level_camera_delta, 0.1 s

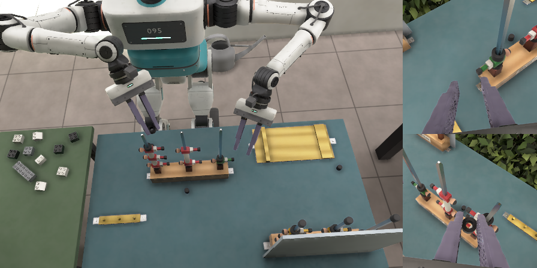R -190 832 473, 33 79 -51, -84 0 -54, 23. L 101 994 474, -26 78 -57, -90 1 43, 37. Base. Camera 1835, -4 88 47, 100 4 0

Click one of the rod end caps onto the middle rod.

R539468491500500500477 L555509498499496501493 B500500500
